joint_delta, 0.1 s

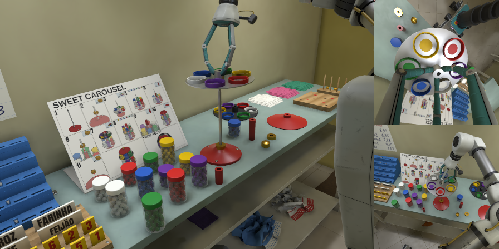R joints 125 49 -108 76 -56 95 105, 575 -221 305, -7 29 -95, -20 93 30, 22, tips 0 -15 198, 17 10 199, -14 9 199. Torso joints 287. Base. Camera -36 434 527, 70 -58 -41, -66 -75 -6

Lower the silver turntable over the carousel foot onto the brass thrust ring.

R482512499513497479495505t500524491i460480478m539484482 B500500500
